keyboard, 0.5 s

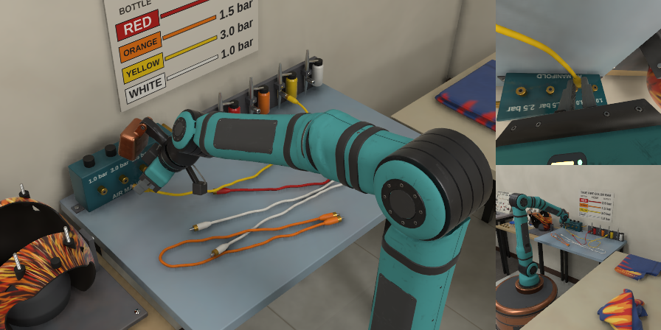R -238 927 1094, -60 77 22, -35 0 -94, 12. Camera 992, -1 62 78, 100 1 0

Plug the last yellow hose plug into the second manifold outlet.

> a11 f5 w1 e20 x12
